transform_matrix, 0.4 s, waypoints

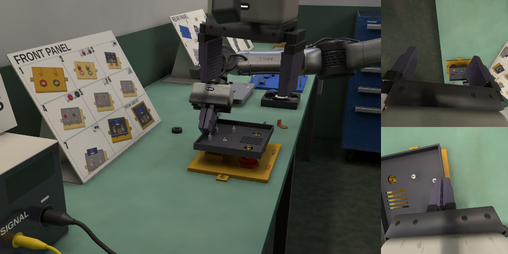R 609 -304 74, 17 62 -77, 96 -27 0, 2. L 547 114 294, 1 -5 -100, 87 -49 4, 94. Camera 585 619 410, 6 -94 -34, -100 -7 0
right matrix: 0.210 0.962 0.174 0.609 0.737 -0.273 0.619 -0.304 0.643 -0.002 -0.766 0.074; gripper: 0.002
left matrix: 0.492 0.871 0.013 0.547 0.870 -0.491 -0.050 0.114 -0.037 0.036 -0.999 0.294; gripper: 0.094

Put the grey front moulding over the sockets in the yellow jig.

right matrix: 0.212 0.962 0.172 0.609 0.736 -0.273 0.619 -0.304 0.643 -0.004 -0.766 0.065; gripper: 0.000
left matrix: 0.490 0.872 0.013 0.547 0.871 -0.489 -0.050 0.114 -0.037 0.036 -0.999 0.294
